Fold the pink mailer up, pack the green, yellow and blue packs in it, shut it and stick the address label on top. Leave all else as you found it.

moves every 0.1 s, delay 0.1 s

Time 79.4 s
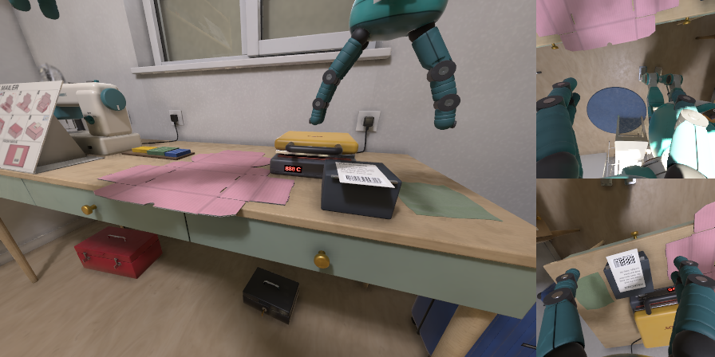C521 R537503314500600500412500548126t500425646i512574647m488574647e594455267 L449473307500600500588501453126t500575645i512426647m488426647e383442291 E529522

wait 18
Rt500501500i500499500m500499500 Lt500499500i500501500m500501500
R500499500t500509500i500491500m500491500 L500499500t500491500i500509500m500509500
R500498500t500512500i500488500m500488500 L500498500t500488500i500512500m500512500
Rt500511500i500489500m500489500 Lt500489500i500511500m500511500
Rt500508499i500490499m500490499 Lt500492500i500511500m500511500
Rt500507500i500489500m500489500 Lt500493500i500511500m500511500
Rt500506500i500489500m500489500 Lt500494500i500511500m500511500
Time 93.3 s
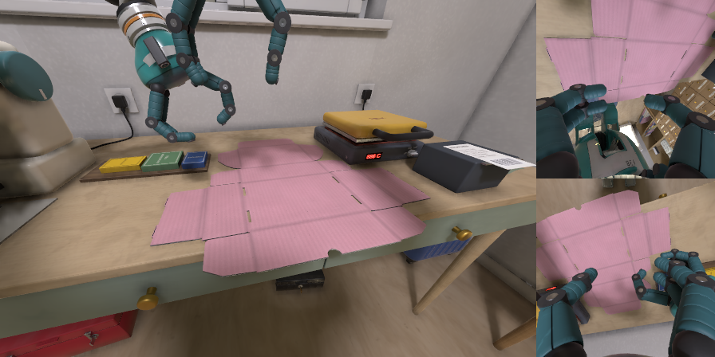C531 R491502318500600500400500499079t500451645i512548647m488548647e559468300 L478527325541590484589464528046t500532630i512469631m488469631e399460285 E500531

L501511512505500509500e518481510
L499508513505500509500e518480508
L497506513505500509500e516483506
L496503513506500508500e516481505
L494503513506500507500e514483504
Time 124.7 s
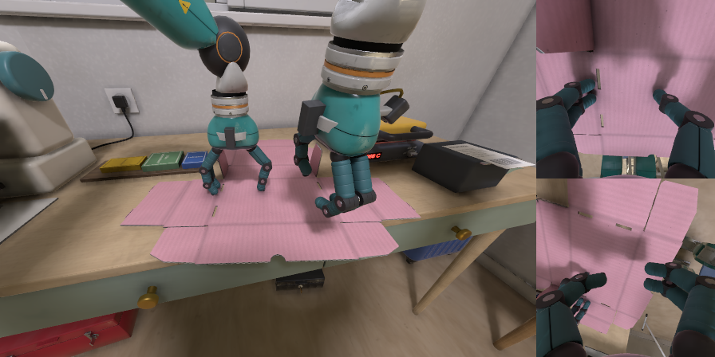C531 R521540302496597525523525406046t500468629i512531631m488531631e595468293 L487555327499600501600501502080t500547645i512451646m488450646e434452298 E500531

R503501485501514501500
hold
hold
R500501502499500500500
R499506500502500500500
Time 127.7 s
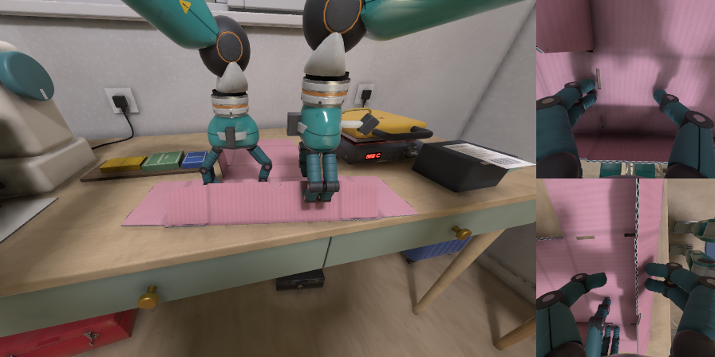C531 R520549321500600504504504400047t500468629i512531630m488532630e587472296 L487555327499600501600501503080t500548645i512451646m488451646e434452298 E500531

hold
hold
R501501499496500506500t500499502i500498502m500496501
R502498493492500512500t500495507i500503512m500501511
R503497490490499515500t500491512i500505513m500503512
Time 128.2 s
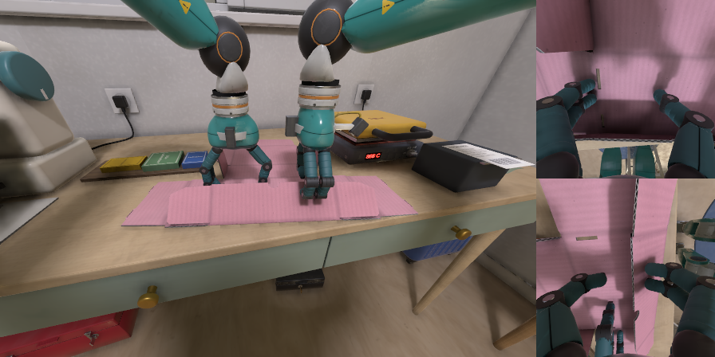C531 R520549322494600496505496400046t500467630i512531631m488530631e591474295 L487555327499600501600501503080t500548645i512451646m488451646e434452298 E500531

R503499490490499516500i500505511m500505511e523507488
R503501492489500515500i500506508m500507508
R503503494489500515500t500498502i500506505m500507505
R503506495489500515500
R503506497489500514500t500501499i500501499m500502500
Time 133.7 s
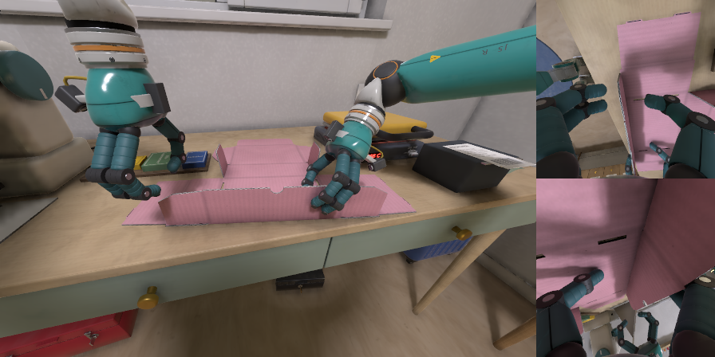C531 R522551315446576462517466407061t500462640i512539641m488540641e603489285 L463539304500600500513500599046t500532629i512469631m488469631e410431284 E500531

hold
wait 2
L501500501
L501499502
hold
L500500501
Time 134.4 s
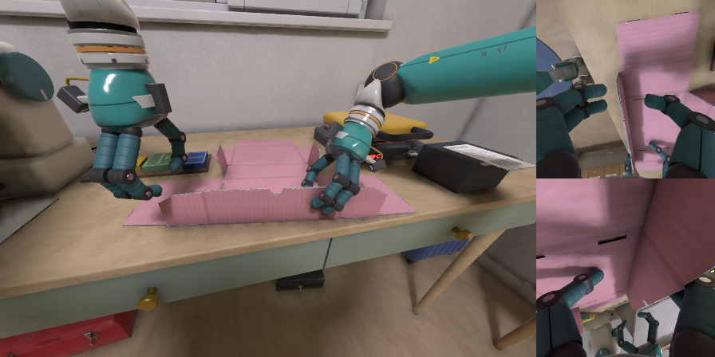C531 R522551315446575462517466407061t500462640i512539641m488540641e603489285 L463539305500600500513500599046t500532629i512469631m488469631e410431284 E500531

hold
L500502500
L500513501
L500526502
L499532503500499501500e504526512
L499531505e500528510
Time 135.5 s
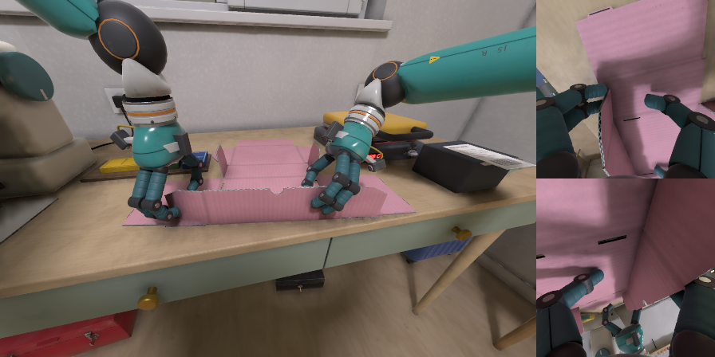C531 R522551316446575462517466407061t500462640i512539641m488540641e603489285 L464554314500600500532500595047t500532629i512469631m488468631e414445291 E500531

L514500519500519500500
L517500516500520500500
L520500514500520500500
L523501510500519500500m500502500
L524501507500519500500m500503499
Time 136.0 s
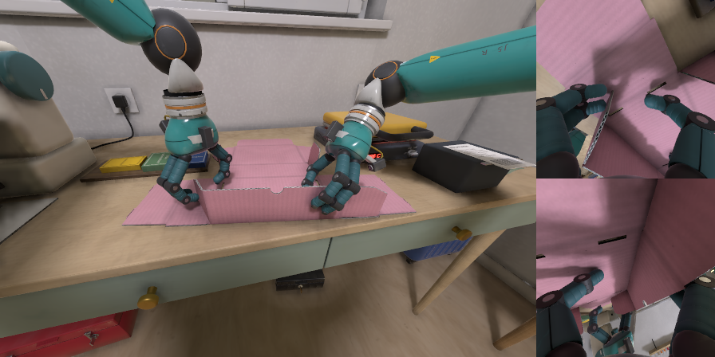C531 R522551316446575462517466407061t500462640i512539641m488540641e603489285 L474554322500600500564500577047t500532629i512469631m488468631e421450295 E500531

L525500503500520500500
L526500499501520500500
L525501495501519500500
L525500492500519500500
L523500488500520500500e518499503
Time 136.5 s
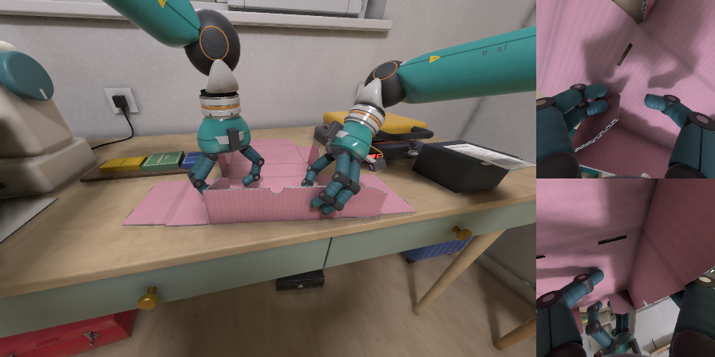C531 R522551316446575462517466407061t500462640i512539641m488540641e603489285 L487554321500600500588500548046t500532629i512469631m488469630e430452297 E500531

L521500485500520500500
L519500482500519500500
L515499481500518500500
L508488489
L501475501500500500500m500501500
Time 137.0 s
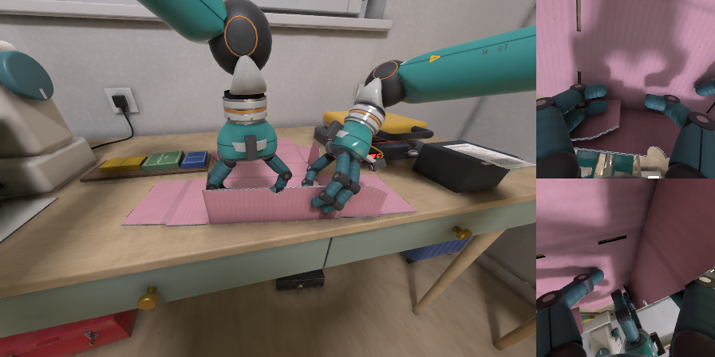C531 R522551315446575462517466407061t500462640i512539641m488540641e603489285 L496552312500600500598500518046t500532629i512469631m488470630e436450298 E500531

L496468508499495500500
L492469510499495500500
L483476517498501500500
L473486525497507500500m500499500
L467494531496510500500
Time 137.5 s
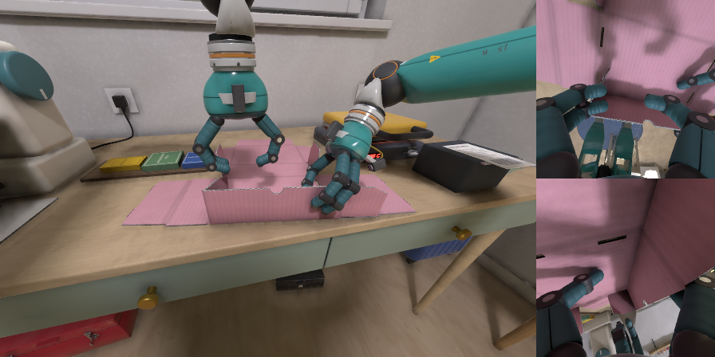C531 R522551316446575462517466407061t500461640i512539641m488540641e603489285 L488538320500600498598500519046t500532629i512469631m488470630e427444295 E500531

L466498533495511500500
L472501534494509500500
L480502536493506499500
L487503536491504499500
L493504534490502500500
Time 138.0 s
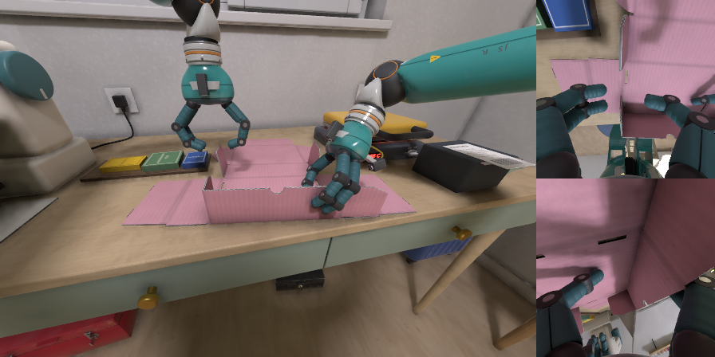C531 R522551316446576462517466407061t500462640i512539641m488540641e603489285 L475538338501599485600500505046t500532629i512469631m488469630e426454297 E500531

L498504523493500500500
L499502510498500500500
L499500503
hold
L501501501t500496500i500502500m500501500
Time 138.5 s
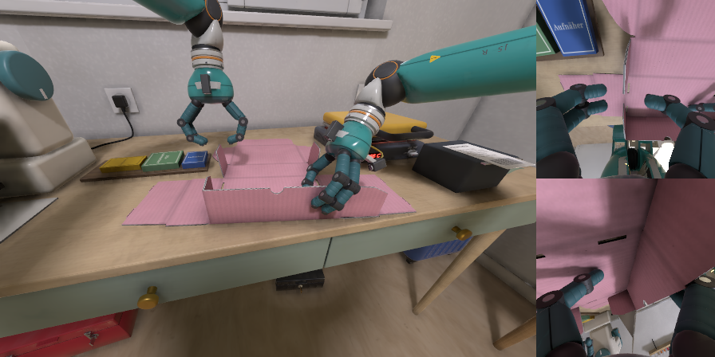C531 R522551316446576462517466407061t500462640i512539641m488540641e603489285 L474539344501598479600500504046t500532629i512469631m488469630e432459298 E500531

L501508502t500493500i500505500m500505500
L500516504i500505500
L500522505i500505500m500505500
L500523504t500497500i500505500m500505500
L500516503i500505500m500505500
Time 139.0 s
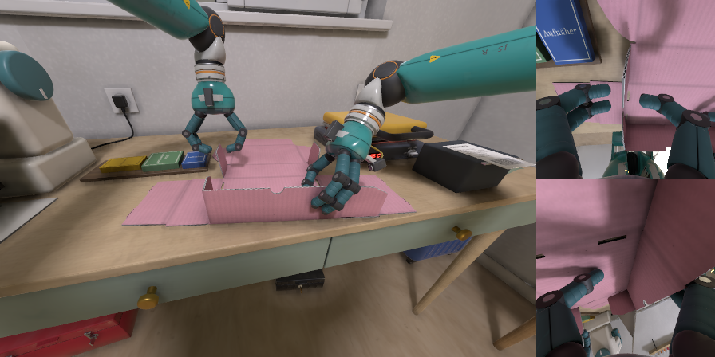C531 R522551315446575462517466407061t500462640i512539641m488540641e603489285 L475547346501598479600500504033t500525629i512475631m488475630e434465299 E500531

L500507502t500498500
Lt500498500
Lt500500499i500502499
Lt500500499i500502500m500501501
Lt500496500i500505500m500504500
Lm500505500
Lt500495501i500505500m500505500
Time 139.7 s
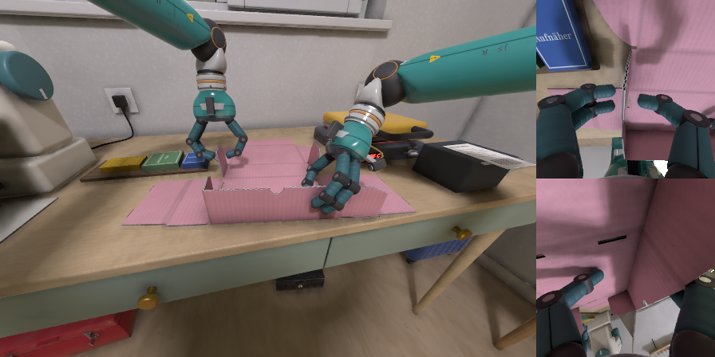C531 R522551316446575462517466407061t500462640i512539641m488540641e603489285 L474548346501598479600500504024t500522629i512481631m488481631e435466299 E500531

Lt500496500i500505500m500505500
Lt500497500i500505500m500505500
Lt500497500i500505500m500505500
Lt500496500i500505500m500505500
Lt500496500i500505500m500505500
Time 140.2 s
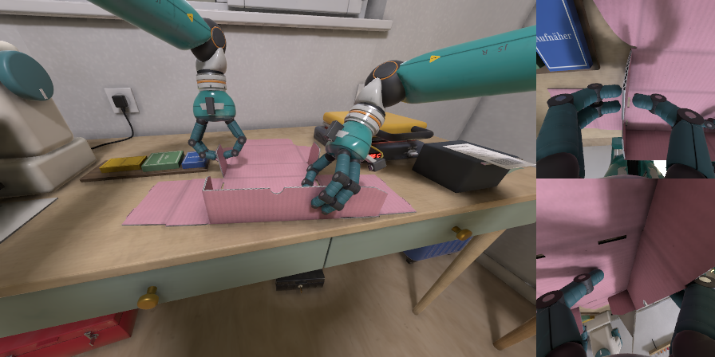C531 R522551316446575462517466407061t500462640i512539641m488540641e603489285 L474548346501598479600500504011t500516630i512488631m488488631e435466299 E500531

Lt500496500i500505500m500505500
Lt500496500i500505500m500505500
Lt500496500i500504500m500505500
Lt500495500
Lt500496496i500504497m500503497
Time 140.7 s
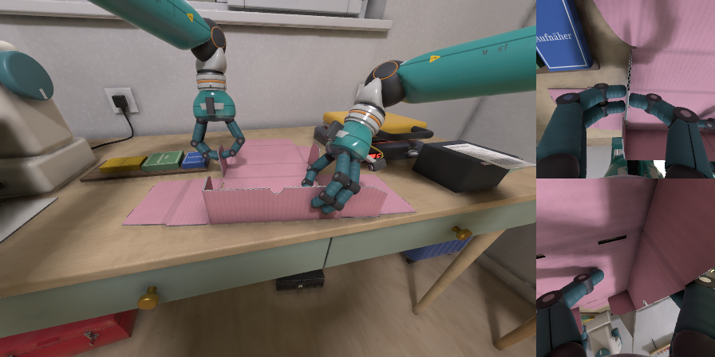C531 R522551316446575462517466407061t500462640i512539641m488540641e603489285 L474548346501598479600500504000t500511630i512494631m488494631e435466299 E500531

Lt500490492i500509494m500508494
Lt500485487i500513490m500513490
Lt500486489m500512492
Lt500485489i500513492m500513492
L500500500503499501500e498491500
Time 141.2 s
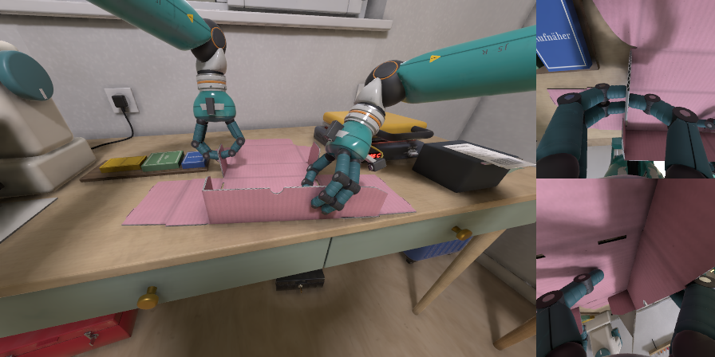C531 R522551315446575462517466407061t500462640i512539641m488540641e603489285 L475549346501598479600500504000t500510629i512495630m488495630e435466299 E500531

L501499498509499501500e485481497
L501498495515500501500
L501497493517500501500
L501498492517500501500
L502499492517500501500
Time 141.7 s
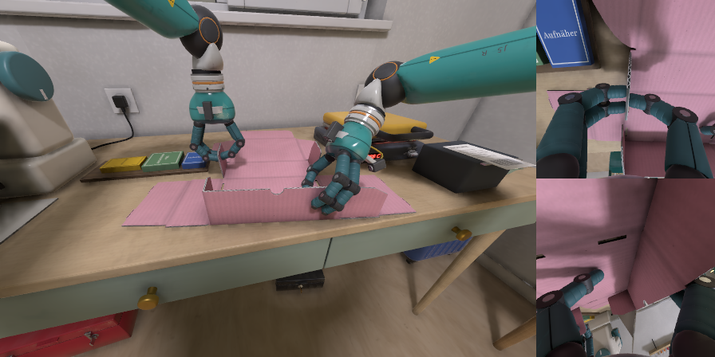C531 R522551315446575462517466408061t500462640i512539641m488541641e603489285 L475548343499600504600500504000t500510629i512495631m488495630e425454296 E500531

L502499492517500501500
L502500492517500501500
L502501492517500501500i500514490m500512493
L502502491518500501500
L502503490518500501500
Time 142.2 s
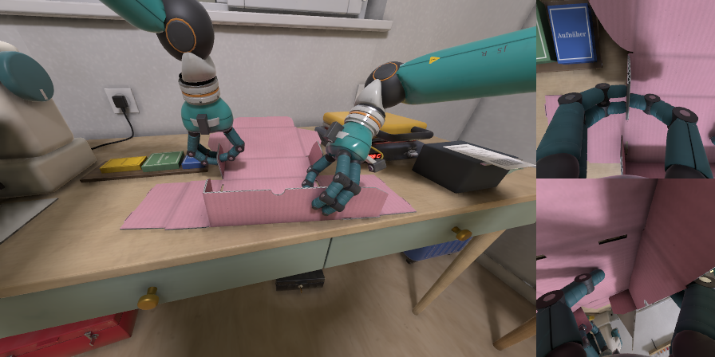C531 R522551315446575462517466408060t500463640i512539641m488541641e603489285 L475548340498593536600501505000t500510629i512495631m488495629e423445294 E500531

L501505488517500501500e502502501
L502508487515500501500
L503511486512500501500
L502515485508500500500
L502518486504501500500
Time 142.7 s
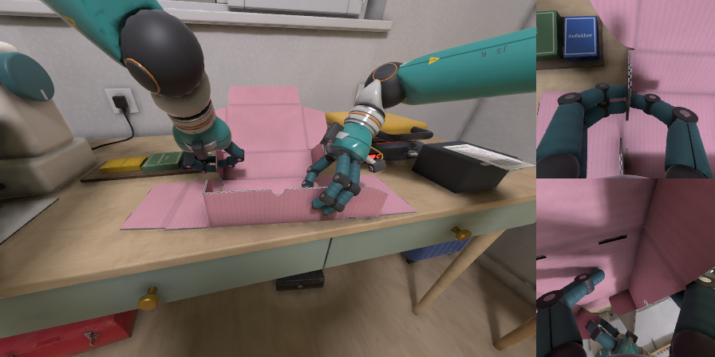C531 R522552315446575462517466408060t500463640i512539641m488541641e603489285 L475549334497581558600499505000t500510629i512495630m488495630e423449295 E500531

L501521488501501501500
L501523490501500501500
L500523493503500501500i500514493
L500518498505500502500
L499513502507500502500
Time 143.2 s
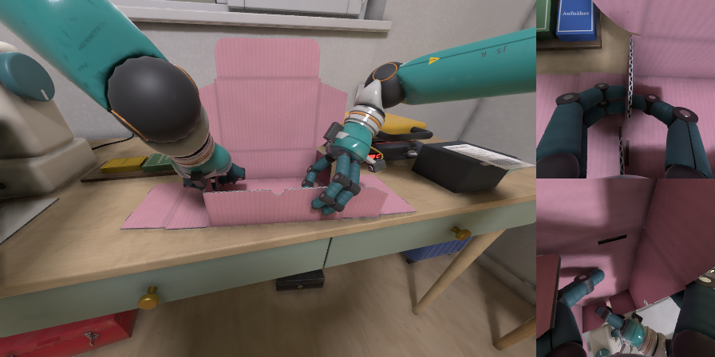C531 R522551315446575462517466408060t500462640i512539641m488541641e603489285 L476555329497577564600499505000t500509628i512494629m488494631e425457297 E500531

L499510503508500501500t500486491m500514491e507514503
L499510504507500501500e507513502
hold
hold
hold
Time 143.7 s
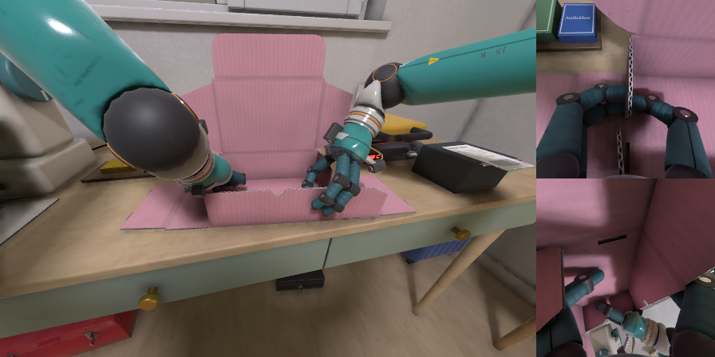C531 R522552315446575462517466408060t500462640i512539641m488541641e603489285 L476556329498572570600499505000t500509628i512494630m488494631e426460297 E500531

R502498496 L498510504
R502482497496500498500t500502502i500496499m500494499 L498510503
R500468501t500514497i500488496m500487496
R499462504499500500500t500525492i500482494m500481494 L498510503
R499462504500500500500t500523491i500483495m500482494
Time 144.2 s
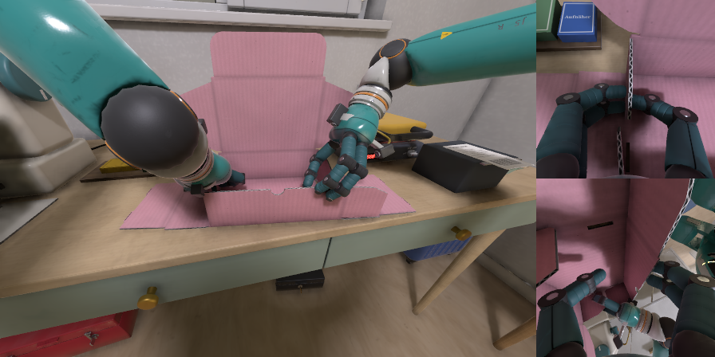C531 R522540315447575461517464408040t500473638i512530638m488529638e605483286 L476556329498572570600499505000t500509628i512494630m488494631e426459297 E500531

R500466504501500500500t500514493i500488496m500489496
R507482502504498495500t500505495i500492490m500492490
R514498499508496490500t500482500i500511495m500511496
R517506498509496488500t500482498
R518507499509496488500t500484499
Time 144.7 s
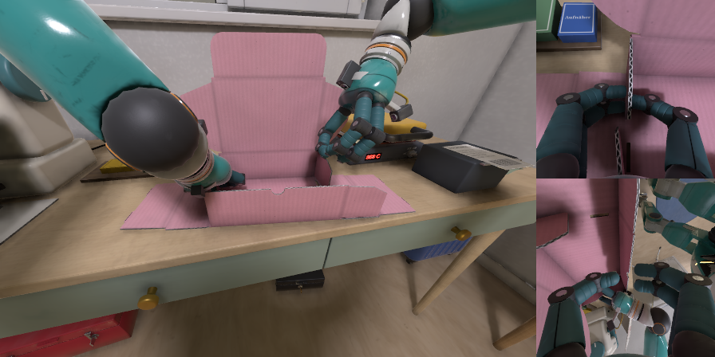C531 R527532315458585467517472406034t500474632i512525630m488525630e608475286 L476556329498572570600499504000t500509628i512494630m488494631e426460297 E500531

R518507499510496488500t500494499
R517506498510496488500
R518507498510496488500
R518507498510496488500t500500499
R518507498509496487500
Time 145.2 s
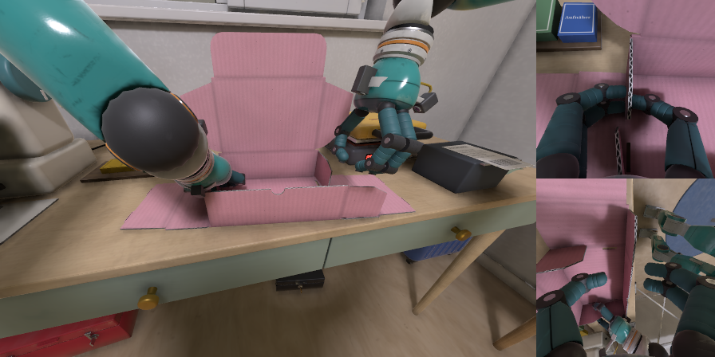C531 R538535314480596483519487403046t500468630i512531630m488531630e611469284 L476556329498572570600499504000t500509628i512494630m488494631e426460297 E500531

R517507498509496487500
R517507498510496488500
R517507498509496489500
R510504500505498493500
R503502501502500497500
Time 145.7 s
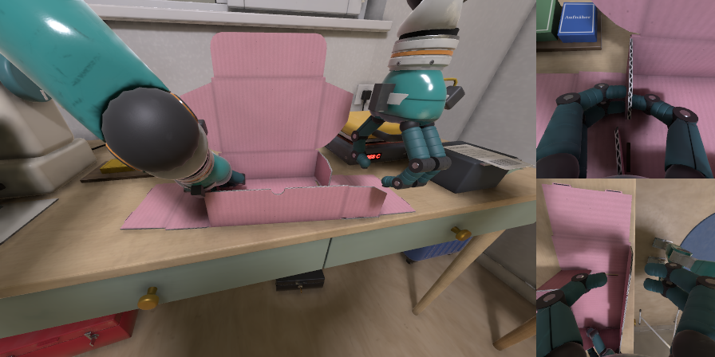C531 R547538313500600498523498403046t500468630i512531630m488531630e612466283 L476556329498572570600499504000t500509628i512494630m488494631e426460297 E500531

hold
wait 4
R500500501
hold
hold
hold
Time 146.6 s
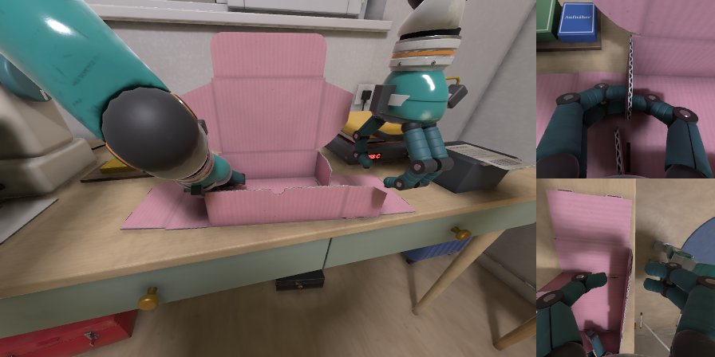C531 R547538313501600499523498403046t500468630i512531630m488531630e612466283 L476556329498572570600499504000t500509628i512494630m488494631e426460297 E500531

R501514502500499500500
R501528503e497511502
R501534503499499500500
R501531505500498500500
R500524513500493500500
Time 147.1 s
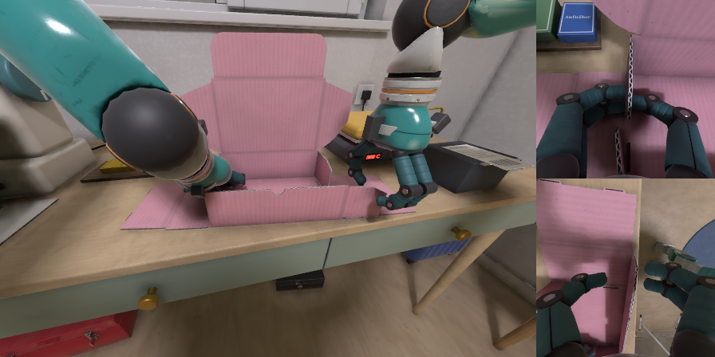C531 R547550314501600498525498403046t500468630i512531630m488531630e611471284 L476556329498572570600499504000t500509628i512494630m488494631e426460297 E500531

R497515520500489500500
R492507523500485500500
R489503522500482501500
R486501520500480501500
R483501517500480500500
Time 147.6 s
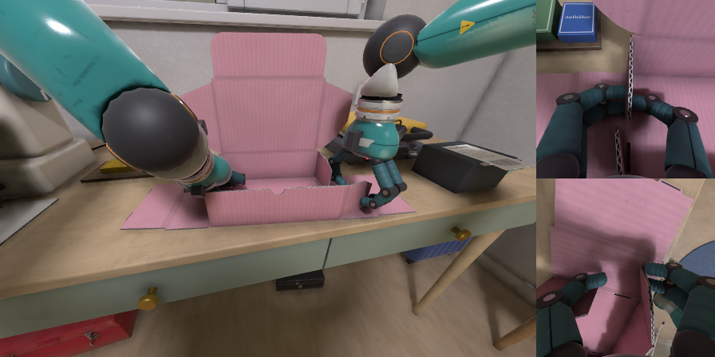C531 R543554324501600498552498415047t500468630i512531630m488532631e603475289 L476556329498572570600499504000t500509628i512494630m488494631e426460297 E500531

R480501514500481500500
R478501511500481500500
R477501508500480500500m500498500
R476501505500480501500
R475501500500480501500
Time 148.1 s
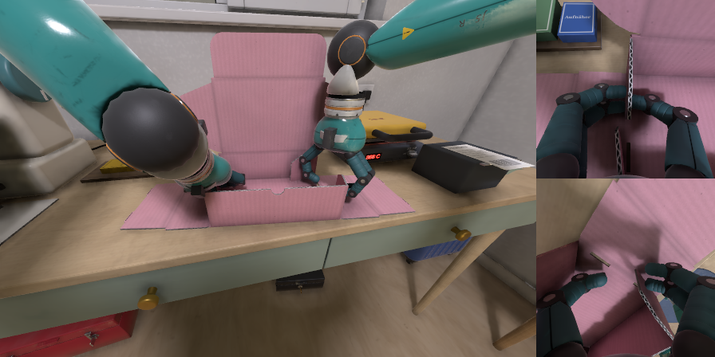C531 R531555329501600498580498440047t500468630i512531630m488532631e592477294 L476556329498572570600499504000t500509628i512494630m488494631e426460297 E500531

R475501497500481500500m500497499
R476501493500481500500
R477501489499481500500
R479501485499480500500
R482501482499480501500
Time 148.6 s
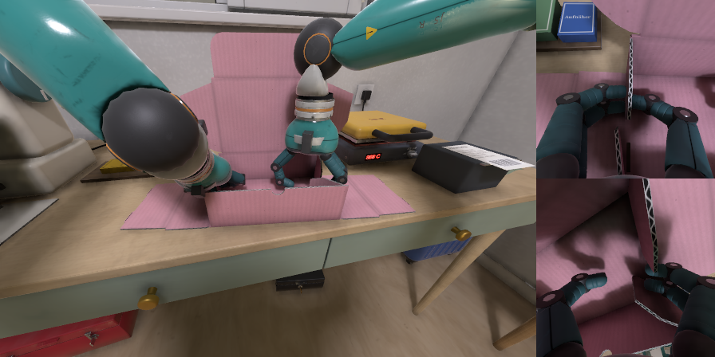C531 R518555323501600498596498473046t500468629i512531630m488531630e584477296 L476556329498572570600499504000t500509628i512494630m488494631e426460297 E500531

R485500480500481501500e495497503
R489498480500483500500e496495502
R494487490e499491501
R500475503499500500500e503485501
R504470508499505500500
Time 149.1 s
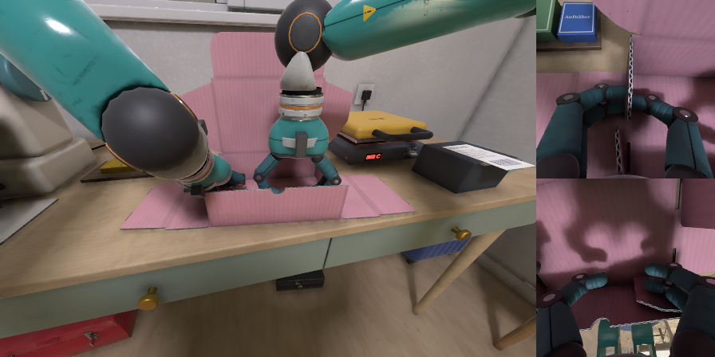C531 R514549317501600499600499494045t500468629i512531630m488530630e583473297 L476556329498572570600499504000t500509628i512494630m488494631e426460297 E500531

R507470510500505501500m500501500
R519475512500502502500
R532483512499498503500
R540489513499495504500
R543493513500493505500
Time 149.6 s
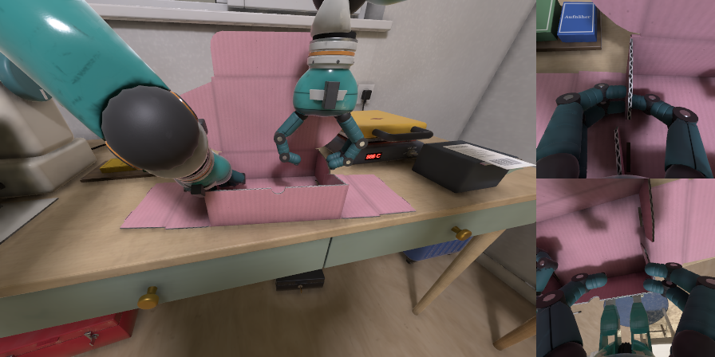C531 R526536322496600498600503494046t500468629i512531630m488530630e595466293 L476556329498572570600499504000t500509628i512494630m488494631e426459297 E500531

R544495512500493505500
R543496511500494504500
R542499509500495503500
R540503506499496502500
R537508502499497501500
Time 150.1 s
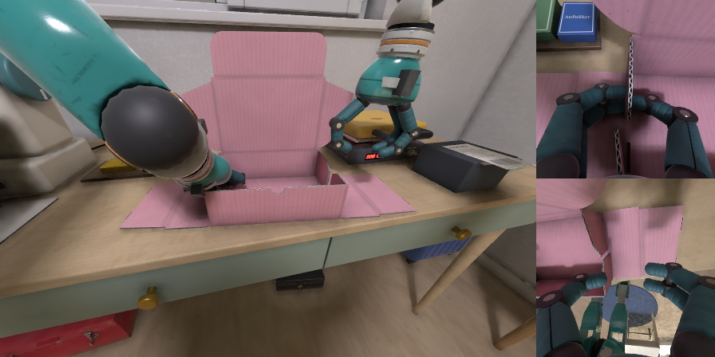C531 R549535327490599498599511505046t500468629i512531630m488530630e612465283 L476556329498572570600499504000t500509628i512494630m488494631e426459297 E500531

R535511499500499501500
R534513497e519498482
R531513496e515497485
R518509498
R506504500
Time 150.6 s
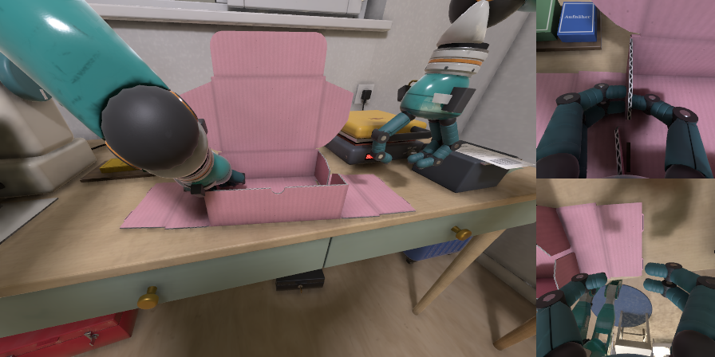C531 R565540326488599498599512506046t500468629i512531630m488530630e621464275 L476556329498572570600499504000t500509628i512494630m488494631e426459297 E500531

hold
hold
R500518503500499500500
R501534504500498500500
R502537503
R501529503500499500500
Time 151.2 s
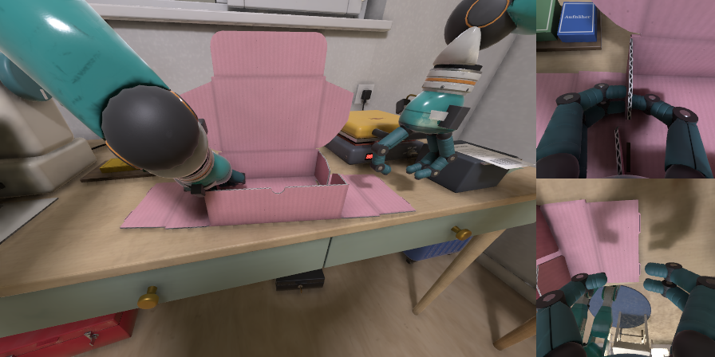C531 R565549326489599497599512507046t500468629i512531630m488530630e620470276 L476556329498572570600499504000t500509628i512494630m488494631e426459297 E500531

R501521502
R500513502
R500509501
R500508501
R500506501
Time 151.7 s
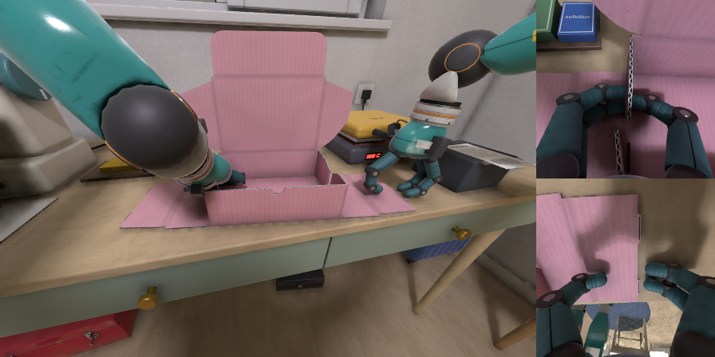C531 R566558327489599497599511508046t500468629i512531630m488530630e619473277 L476556329498572570600499504000t500509628i512494630m488494631e426459297 E500531

Rm500501501
Ri500501502
hold
Rm500502502
R497503500i500501503
R495504500
R493504500m500502502
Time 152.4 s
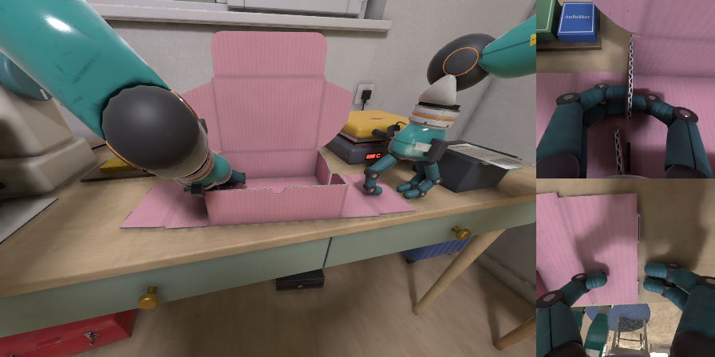C531 R566558327489599498599511508046t500468629i512531630m488531630e618474277 L476556329498572570600499504000t500509628i512494630m488494631e426459297 E500531

R492505499i500501502
R492505499
R492505499
R492505499i500500502
R491505499m500498501
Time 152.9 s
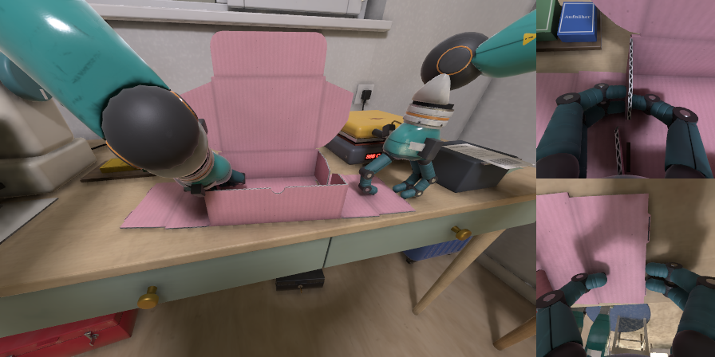C531 R563557327490599498599510508048t500468629i512532631m488534631e617474278 L476556329498572570600499504000t500509628i512494630m488494631e426459297 E500531

R492502499m500496501
R493498499i500498501m500494501
R494494499m500492500
R494490500i500495499m500491499
R492485501m500489498
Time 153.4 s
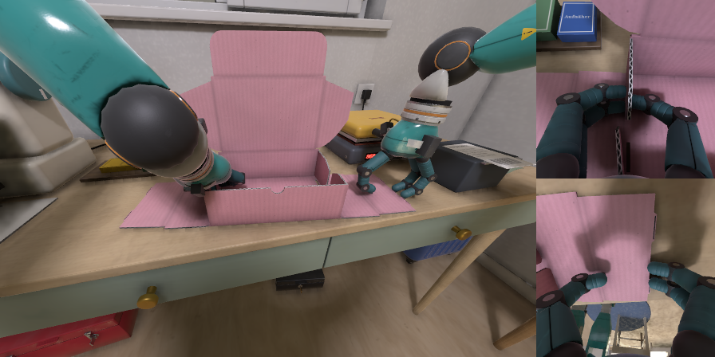C531 R562555326490599498599511508051t500468630i512535633m488538633e617473278 L476556329498572570600499504000t500509628i512494630m488494631e426459297 E500531

R490483501i500493498m500488497
R486483501m500486496
R482483501i500492497m500485496
R479484500i500495498m500484495
R478486500i500501500m500481495
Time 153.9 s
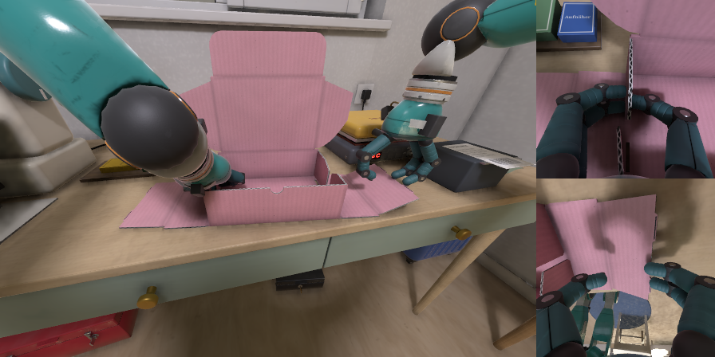C531 R557546326489599498599511508045t500468630i512528631m488532631e616469280 L476556329497572570600499505000t500509628i512494630m488494631e426459297 E500531

R490492501m500500499
R497497501i500503500m500506502
Ri500502500m500508502
hold
R502503501m500503501e500497500
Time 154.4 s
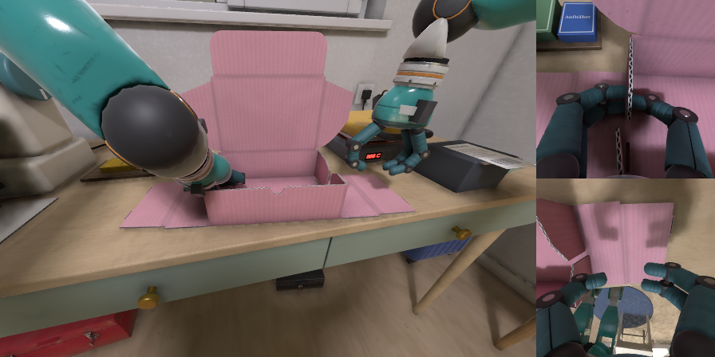C531 R553543326489599497599511508045t500468629i512531631m488529630e615468281 L476556329498572570600499505000t500509628i512494630m488494631e426459297 E500531

R513513502
R525524502
R529528502
R524525502
R514519502
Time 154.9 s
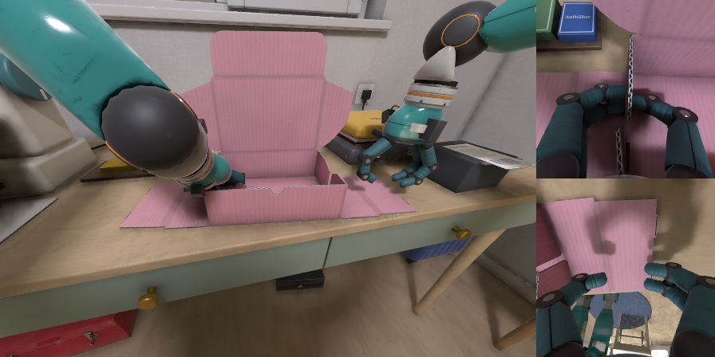C531 R563552327488599497599512508046t500468629i512531631m488531631e618472277 L476556329497572570600499505000t500509628i512494630m488494631e426459297 E500531

R505513501
R501510501
R500509500
R500506500
hold
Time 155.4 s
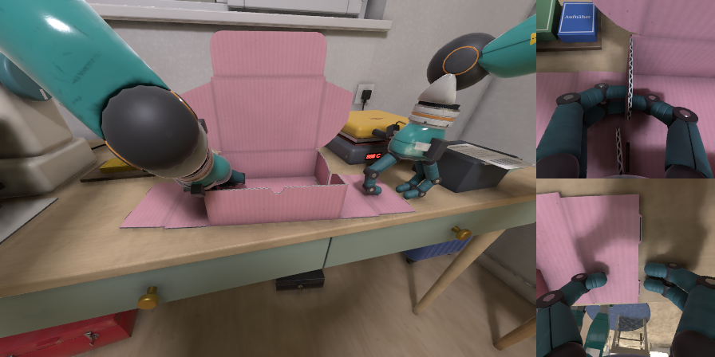C531 R565558327489599498599511508045t500468629i512530630m488530630e619474277 L476556329497572570600499505000t500509628i512494630m488494631e426459297 E500531

hold
R495504500
R492504500i500502502
R491504500
R492504499m500501502
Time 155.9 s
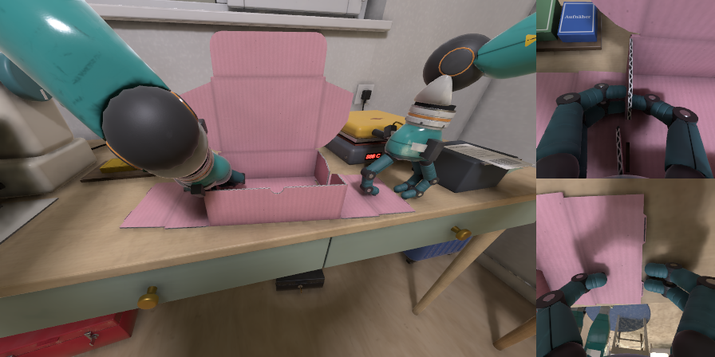C531 R564558327489599498599511508046t500468629i512531630m488531630e618474278 L476556329498572570600499505000t500509628i512494630m488494631e426459297 E500531

R492504499i500501502
R492504499
R492505499i500500502
R491504499m500495501
R492501499m500494501
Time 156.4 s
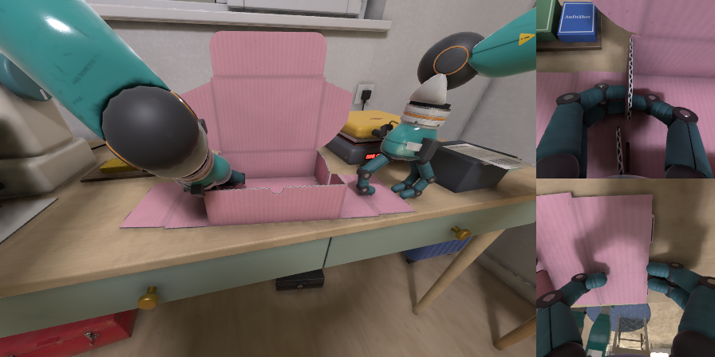C531 R562557327490600498599510508050t500468630i512534631m488537631e617474279 L476556329497572570600499505000t500509628i512494630m488494631e426459297 E500531

R493498499i500497501m500492501
R493494500i500495500m500490500
R493490500i500494499m500489498
R491486501i500493498m500487497
R489484501i500492498m500486496
